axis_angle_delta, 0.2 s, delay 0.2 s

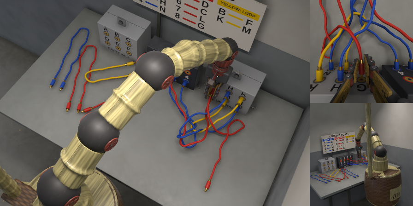R 718 -213 123, -9 0 -100, -4 100 0, 15. Base. Camera -112 -385 1450, 44 23 -87, 50 -86 2

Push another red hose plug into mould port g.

position: 0.4 0.0 0.0; rotation: 0.70 -0.33 -0.63 0.2; gripper: 0.0
base: 0.0 0.0 0.0
